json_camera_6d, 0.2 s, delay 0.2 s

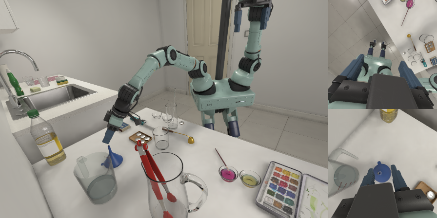R -248 122 689, -48 82 31, -14 -42 90, 46. L 345 -326 625, 10 90 43, -99 11 1, 94. Camera 1266, -10 -90 -43
{"right": {"position": [-0.248, 0.122, 0.689], "rotation": [-0.866, -0.391, -0.313, -0.136, -0.419, 0.898], "gripper": 0.046}, "left": {"position": [0.345, -0.326, 0.625], "rotation": [0.042, 0.433, -0.901, -0.994, 0.107, 0.006], "gripper": 0.094}}

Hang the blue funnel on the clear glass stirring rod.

{"right": {"position": [-0.228, 0.142, 0.685], "rotation": [-0.866, -0.390, -0.312, -0.134, -0.421, 0.897], "gripper": 0.046}, "left": {"position": [0.345, -0.326, 0.625], "rotation": [0.042, 0.433, -0.901, -0.994, 0.108, 0.006], "gripper": 0.094}}
